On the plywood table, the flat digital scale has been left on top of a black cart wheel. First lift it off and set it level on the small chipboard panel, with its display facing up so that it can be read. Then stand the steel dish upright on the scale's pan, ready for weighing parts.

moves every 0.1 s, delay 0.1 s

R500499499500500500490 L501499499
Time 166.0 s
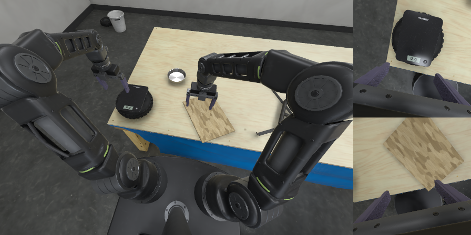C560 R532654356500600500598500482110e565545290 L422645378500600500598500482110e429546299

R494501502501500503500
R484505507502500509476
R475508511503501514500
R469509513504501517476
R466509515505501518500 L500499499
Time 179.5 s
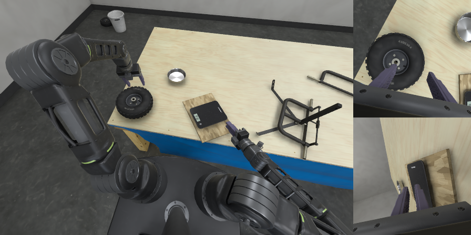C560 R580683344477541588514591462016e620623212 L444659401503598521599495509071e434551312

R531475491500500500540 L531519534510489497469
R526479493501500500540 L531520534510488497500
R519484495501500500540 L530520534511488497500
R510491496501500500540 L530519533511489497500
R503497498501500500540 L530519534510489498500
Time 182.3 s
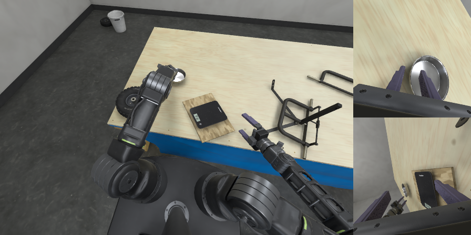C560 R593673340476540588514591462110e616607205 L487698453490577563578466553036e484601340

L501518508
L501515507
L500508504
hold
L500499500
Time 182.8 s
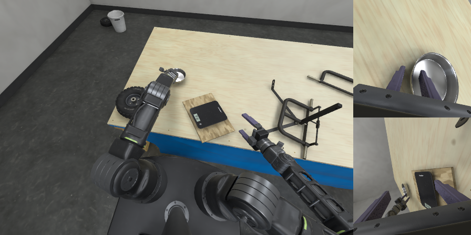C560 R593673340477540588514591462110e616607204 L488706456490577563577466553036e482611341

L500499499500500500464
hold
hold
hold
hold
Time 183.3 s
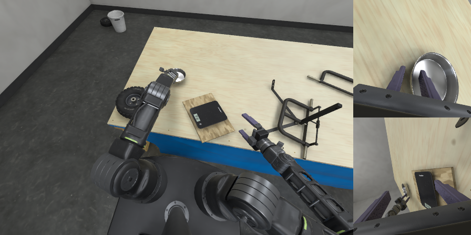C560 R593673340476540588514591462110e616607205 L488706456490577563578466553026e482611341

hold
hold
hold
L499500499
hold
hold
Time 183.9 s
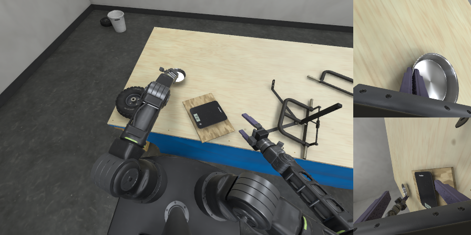C560 R593673340476540588514591462110e616607205 L488706456490577563577466554004e482611341

L499493499
L499485499
L500475501
L500470500
L500474500
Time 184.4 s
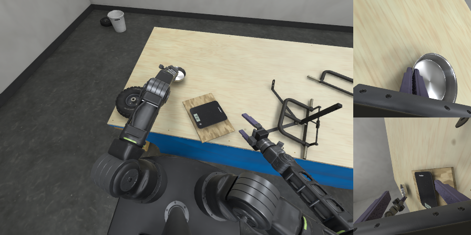C560 R593673340476540588514591462110e616607204 L488699456490577563578467553004e482606341

L500482500
L499491500
L499496500501500499500
hold
L499498500501500499500
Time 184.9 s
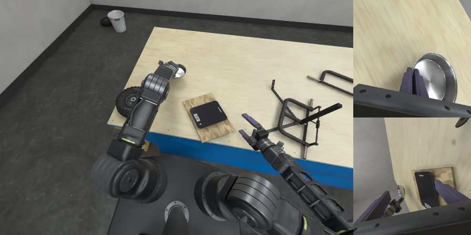C560 R593673340476540588514591462110e616607204 L488693456490577563578466553004e482600340

L501498498501501499500
L507498490501504499500
L516497481501508499500
L525497471500512500500
L531498463499515500500
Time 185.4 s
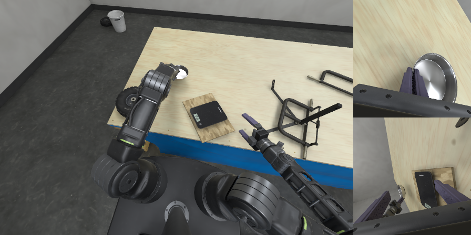C560 R593673340476540588514591462110e616607204 L495693448498577564583466543004e485591337

L533497459500517500500
L534497458500517499500
L534498458499517499500
L534498459499517500500
L535498459500518500500
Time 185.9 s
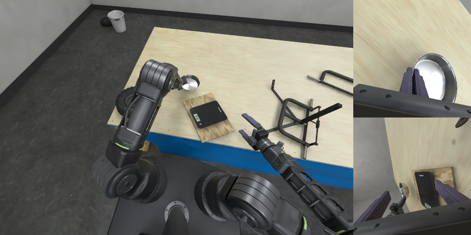C560 R593673340476540588514592462110e616607205 L514692426518577561593467514004e487576330

L534498459500518499500
L534498458500517499500e501486491
L534498458499517499500e503488491
L534497457499518500500e501490492
L533498457500517500500
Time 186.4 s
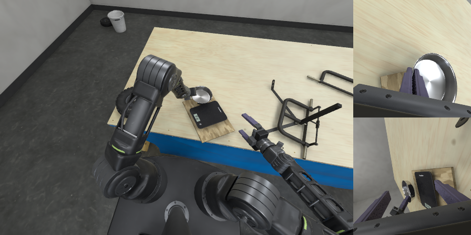C560 R593673340476540588514591462110e616608205 L533692402537578550593467482004e488569325

L533498458500517499500
L531499461499516499500
L521506473499512499500
L511513485500506499500
L503515494500502499500
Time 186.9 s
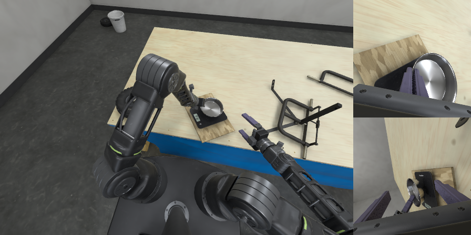C560 R593673340476540588514591462110e616607205 L546695385549578540586467460004e491568323

L500512497
L499506499
L499501500
hold
hold
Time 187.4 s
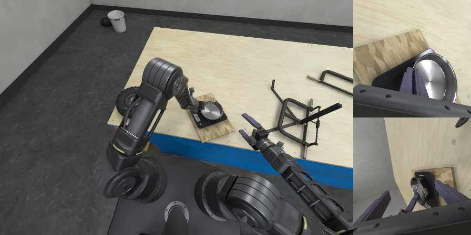C560 R593673340476540588514591462110e616607205 L547698385549578539585466460004e492571324

L499499500500500500526
hold
hold
hold
hold
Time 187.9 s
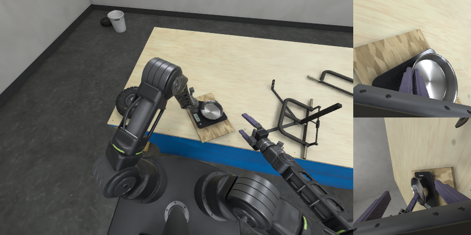C560 R593673340476540588514591462110e616607205 L547698385549578539585466460015e492571324

hold
hold
hold
L498498499
L495491498
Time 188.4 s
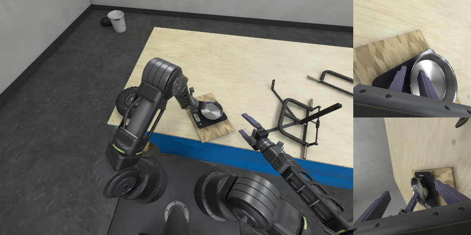C560 R593673340476540588514591462110e616607205 L546698385549578539585466460030e492571324

L492483497500500500506
L488475494
L484470490500500500529
L482468484e481471483
L481469479500500500540
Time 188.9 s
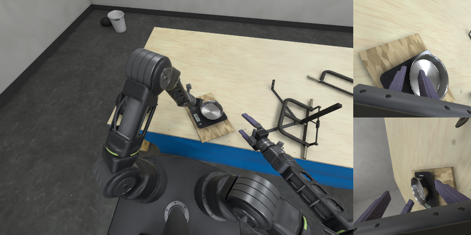C560 R593673340476540588514592462110e616608205 L540685380549578539585467460040e483558318

L481471476500500500537
L482473476
L486478481
L490486487
L495493493
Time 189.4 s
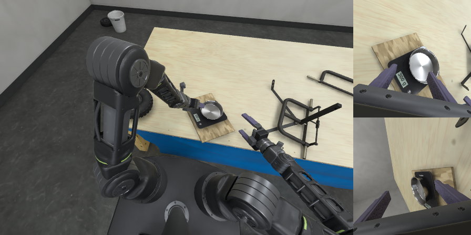C560 R593673341476540589514592462110e616608205 L531672370549578540585467460077e472546308

hold
hold
L499500500
hold
hold
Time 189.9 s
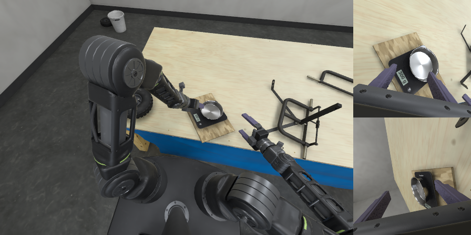C560 R593673341476540588514591462110e616608205 L531672369549578539585467460077e472546308

hold
hold
hold
hold
hold
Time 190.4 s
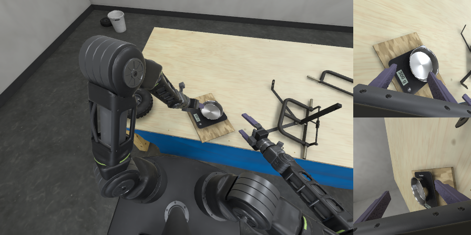C560 R593673341476540588514591462110e616608205 L531672369549578539585467460077e472546308

done
